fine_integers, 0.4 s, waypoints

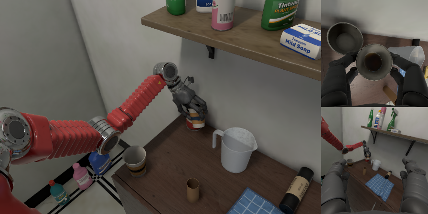R 373 -109 1304, 20 98 -7, 95 -18 26, 126, tips 18 -74 147, 18 74 147, -18 74 147, -18 -74 147. L 480 653 1004, 49 -14 -86, 62 -63 47, 51, tips 18 33 146, 18 -34 147, -18 -32 147, -18 32 147. Camera 359 -85 1721, -3 75 -66, 100 -4 -9
37290,-10937,130385,-12992,-13693,-14972,12610,1842,-7382,14668,1842,7363,14674,-1842,7362,14674,-1842,-7363,14674,47972,65295,100367,24948,11158,5776,5138,1845,3336,14641,1842,-3403,14656,-1842,-3191,14655,-1842,3189,14667

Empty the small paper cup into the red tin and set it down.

37274,-10957,130388,-12988,-13697,-14980,12610,1842,-7381,14669,1842,7362,14675,-1842,7362,14675,-1842,-7362,14675,48337,66099,100691,23842,12969,5044,3675,1842,2881,14579,1842,-2685,14548,-1842,-2470,14505,-1842,2595,14570
